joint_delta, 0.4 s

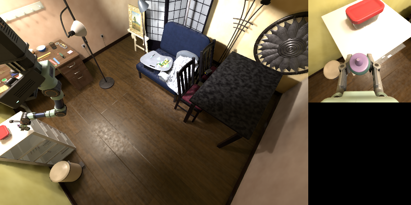R joints 96 16 84 3 -56 -4, -53 -601 966, -3 -70 -71, -100 5 0, 40. Torso joints 481. Base. Camera 868 557 2246, -49 16 -86, 34 94 -1

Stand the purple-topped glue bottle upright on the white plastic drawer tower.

R519637264521598468494 B500500500
